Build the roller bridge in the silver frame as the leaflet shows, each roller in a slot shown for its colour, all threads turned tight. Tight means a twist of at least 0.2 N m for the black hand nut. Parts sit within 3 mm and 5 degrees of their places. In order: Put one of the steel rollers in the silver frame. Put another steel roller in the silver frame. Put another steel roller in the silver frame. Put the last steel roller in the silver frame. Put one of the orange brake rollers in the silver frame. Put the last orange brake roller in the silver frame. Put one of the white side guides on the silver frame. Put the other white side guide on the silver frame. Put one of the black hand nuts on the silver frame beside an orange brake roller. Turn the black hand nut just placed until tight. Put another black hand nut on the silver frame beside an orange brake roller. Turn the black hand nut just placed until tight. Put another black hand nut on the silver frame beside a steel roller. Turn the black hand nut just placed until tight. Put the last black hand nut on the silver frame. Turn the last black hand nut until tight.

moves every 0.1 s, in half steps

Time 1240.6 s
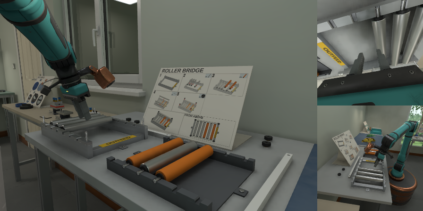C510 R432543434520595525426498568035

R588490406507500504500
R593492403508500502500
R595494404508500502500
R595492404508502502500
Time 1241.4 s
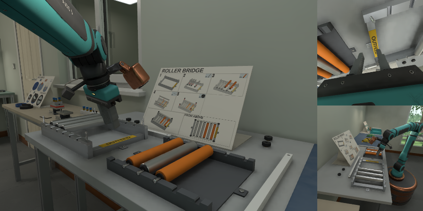C510 R465542401516593533427488567035

R595494404508500502500
R595492404506502502500
R593494403506502502500
R590494404506502502500
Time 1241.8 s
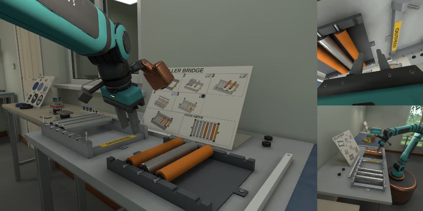C510 R481541385514592537427484567035

R590494406508500500500
R586496412508500500500
R582502421506500500500
R569520444504502501500
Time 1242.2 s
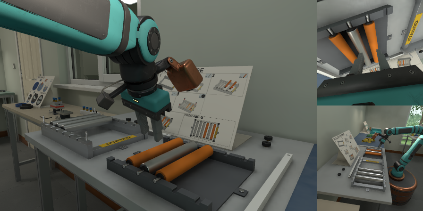C510 R495541370512590542428480566035

R556536470
R537544494
R523542506501500498500
R511528507
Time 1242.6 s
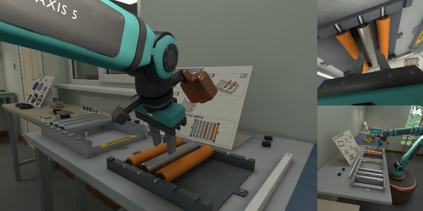C510 R502548368512590542428479566035

hold
R500504500
hold
R500498500
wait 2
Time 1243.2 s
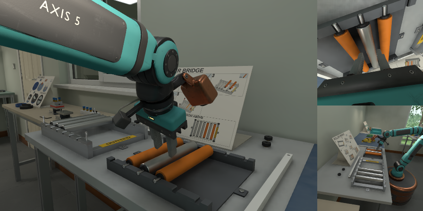C510 R502549369513590542428479566035

hold
R498498499
hold
hold
R500498500
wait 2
R502514507
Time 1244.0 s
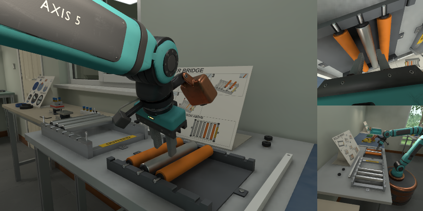C510 R502549369513590542428479566035

R503528511
R505542518
R507542521
R505542518
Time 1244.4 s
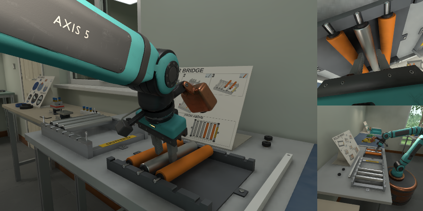C510 R503555372513590542428479566035

R504536516
R502524509
R501510504
hold
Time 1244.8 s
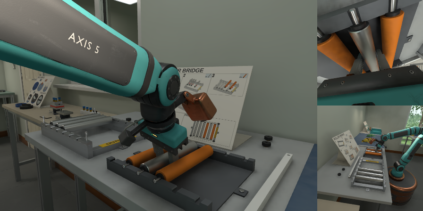C510 R503560374513590542428479566035

hold
R500498500500500500465
hold
hold
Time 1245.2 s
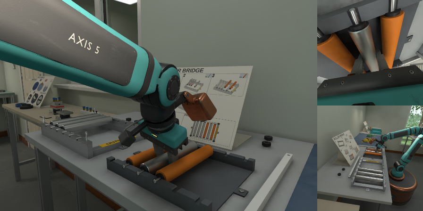C510 R503560374513590542428479566031

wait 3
R498496499
R496494501
R495492503
R493492504
R492490506
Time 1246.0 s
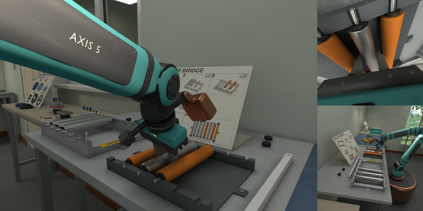C510 R503560374513590542428480566031

R490488506
hold
hold
hold
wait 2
